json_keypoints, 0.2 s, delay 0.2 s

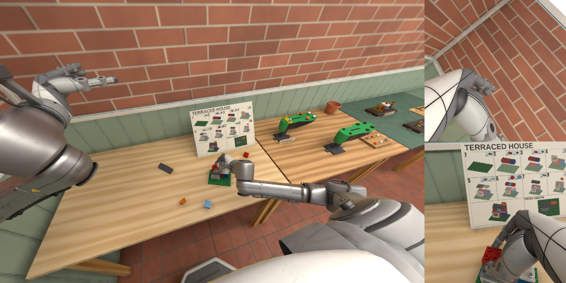R 559 -215 75, 27 51 -81, 88 -48 -1, 14, tips 15 29 134, 17 69 135, 7 49 67, -11 46 60. L 589 115 600, 70 -71 2, -71 -70 -1, 104, tips 9 10 133, 25 -112 135, 6 -113 135, -11 -113 131. Camera 130 -30 724, 67 -26 -69, -36 -93 0
{"right": {"points": [526.2, -276.3, 172.3, 544.2, -206.5, 74.8, 574.2, -222.9, 74.6], "thumb": [15.0, 28.6, 133.8], "index": [17.0, 69.2, 135.3], "middle": [7.3, 48.8, 67.3], "ring": [-10.8, 46.2, 59.9]}, "left": {"points": [504.5, 200.1, 597.2, 544.6, 71.2, 599.1, 632.8, 158.0, 600.3], "thumb": [8.8, 9.9, 133.1], "index": [24.9, -112.5, 134.8], "middle": [6.5, -112.5, 135.3], "ring": [-11.4, -113.2, 131.3]}}

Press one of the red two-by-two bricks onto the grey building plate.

{"right": {"points": [525.8, -276.7, 161.0, 549.5, -210.3, 63.4, 567.5, -220.2, 63.2], "thumb": [19.7, 70.2, 115.0], "index": [24.3, 28.6, 114.2], "middle": [7.3, 48.8, 67.2], "ring": [-10.8, 46.3, 59.8]}, "left": {"points": [505.3, 200.4, 596.8, 545.4, 71.5, 598.7, 633.6, 158.2, 600.0]}}
